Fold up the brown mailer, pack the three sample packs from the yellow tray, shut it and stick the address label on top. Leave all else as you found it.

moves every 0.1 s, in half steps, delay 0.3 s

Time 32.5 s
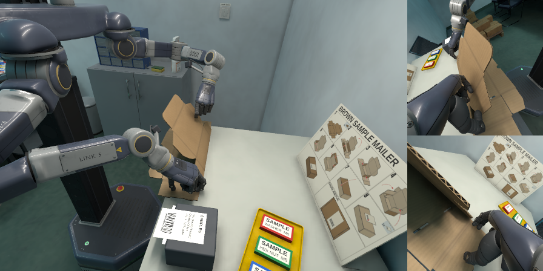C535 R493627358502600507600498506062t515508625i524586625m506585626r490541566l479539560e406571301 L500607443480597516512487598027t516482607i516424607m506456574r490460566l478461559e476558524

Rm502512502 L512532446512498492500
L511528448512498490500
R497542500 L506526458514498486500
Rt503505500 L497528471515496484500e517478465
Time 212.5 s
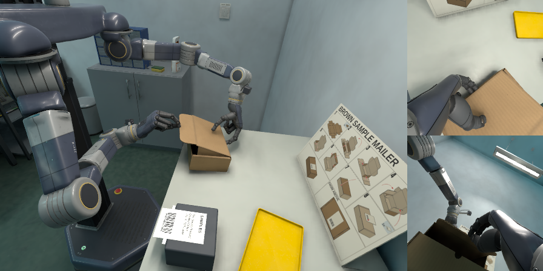C535 R482598406596526510526404502000t516548621i525551623m507553624r490542556l478541551e430600322 L524611413429563468430430518060t515490624i524414625m506414626r490460566l478461559e489553492

R516510500499500483500 Li499515499
R516508500499502496500t505531479r500501500 Lm500519496
Rt504527483i495490495m498483491
Rt503523487i495492496m498486492l500500501 Li499515499m500519496
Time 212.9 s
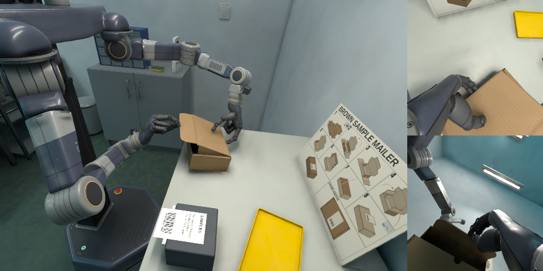C535 R482598406599504511504400500000t516549621i526552623m507554624r490542556l478541551e431601325 L524612413429563468430430517059t515490624i524415625m506415626r490460566l478461559e489553492

R514506498t503518490i496494497m499488494r500500501
R506500498498500507500t503516492i498495498m499489495r500499502l501500502 L482498494500504506500i499516499m499520496
R499494498496500511500i498493497 L485496497500504503500
R498486501496500514500t503516492m498487494l501499501 L487494498500502500500
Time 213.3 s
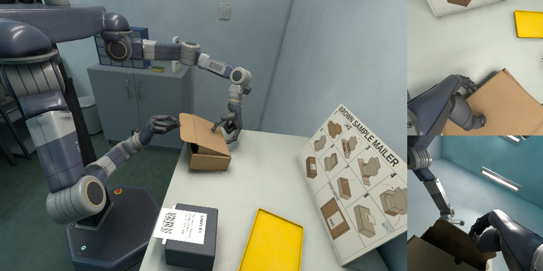C535 R482598406599502510503400500000t515550621i523553623m507555624r490543556l478542551e431602326 L524612413429563468430430517059t515490624i524416625m506415626r490460566l478461559e489553492

R501482504497500515500t503511495i499495499m499490496r500500501 L490492498499500498500i500511499
R508476504498500520500t502506498i499498500m499492497l500499501 L489492496499500498500i500507499m501513496
R514470501498500523500t501489504i501503502m500498501r500498508l500498507 L489492496499500498500i500504499m501509497
R518470500497500524500i501500502m500496501 L489492496i500501500m501506498
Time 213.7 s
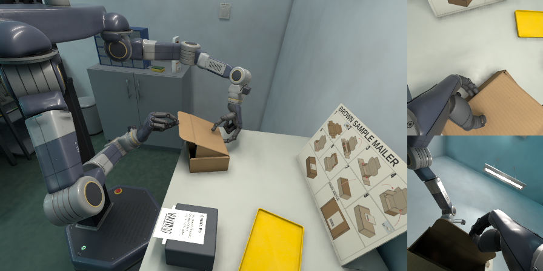C535 R481596406599510511510401501000t514550621i523553623m506555625r490542558l479541553e431601324 L524612413430564469429431517051t515490624i523424625m505423625r490460566l478461559e489553493

R520472502497500524500i500498501 Li501499500m501504499
R514484501i500495500 L492496496i501499500m501504499
R508498501500500506500t501513495i498492497m499494497r500500499l500501499 Li500498500m501503500
Rt503530485i496485493m499487492r500500497l501500497 Li500497500m500502500
